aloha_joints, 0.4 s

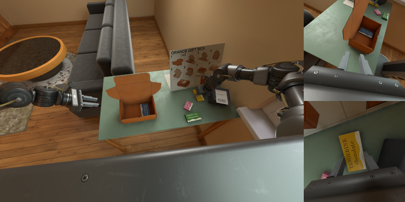R joints 75 47 -111 78 -47 -8 -62, 557 -420 16, 17 1 -99, 5 -100 0, 55. L joints 86 68 -114 113 -25 10 -118, 473 279 179, 22 -67 -71, -95 -32 1, 30. Torso joints 788. Base. Head -6 58. Camera 119 -7 709, 53 -5 -85, -10 -99 0
[1.501, 1.178, -1.991, 1.978, -0.443, 0.179, -2.064, 0.27, 1.304, 0.816, -1.941, 1.358, -0.828, -0.147, -1.076, 0.50, 0.788, 0.000, 0.000, 0.000, -0.104, 1.013]

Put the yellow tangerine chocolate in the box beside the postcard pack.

[1.506, 1.181, -1.990, 1.981, -0.447, 0.181, -2.062, 0.27, 1.444, 0.840, -1.920, 1.601, -0.993, -0.208, -0.883, 0.48, 0.786, 0.000, 0.000, 0.000, -0.103, 1.013]
